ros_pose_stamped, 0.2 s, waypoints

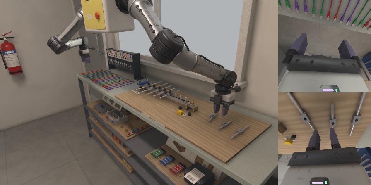R 207 -637 884, 0 0 -100, 0 -100 0, 30. L 39 569 991, 0 0 -100, 0 -100 0, 94. Base. Camera -567 -1048 1337, 54 75 -38, 79 -61 -6
right_pose: {position: {x: 0.2073, y: -0.6371, z: 0.8836}, orientation: {x: -1.000, y: -0.001, z: 0.000, w: 0.002}}
right_gripper: {position: 0.0301}
left_pose: {position: {x: 0.0389, y: 0.5693, z: 0.9910}, orientation: {x: -1.000, y: 0.000, z: 0.000, w: 0.000}}
left_gripper: {position: 0.0940}
base: {forward: 0.0000, left: 0.0000, turn_left: 0.000}

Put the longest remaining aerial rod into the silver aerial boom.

right_pose: {position: {x: 0.2073, y: -0.6887, z: 0.8796}, orientation: {x: -1.000, y: 0.005, z: 0.000, w: 0.002}}
left_pose: {position: {x: 0.0391, y: 0.5693, z: 0.9910}, orientation: {x: -1.000, y: 0.000, z: 0.000, w: 0.000}}
base: {forward: 0.0000, left: 0.0001, turn_left: 0.000}
